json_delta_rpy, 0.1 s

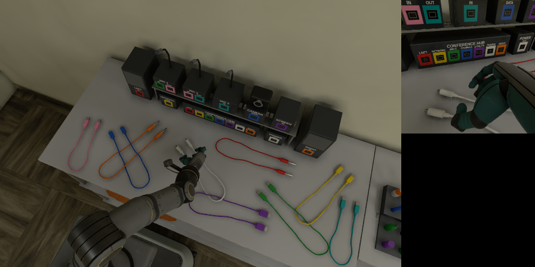R 503 -88 44, 41 56 -72, 80 -60 -1, 20, tips 14 17 90, 14 62 91, 5 37 62. Base. Camera 177 -271 1000, 39 17 -91, 37 -93 -1

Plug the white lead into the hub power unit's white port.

{"arm": {"grip": 0.25}}
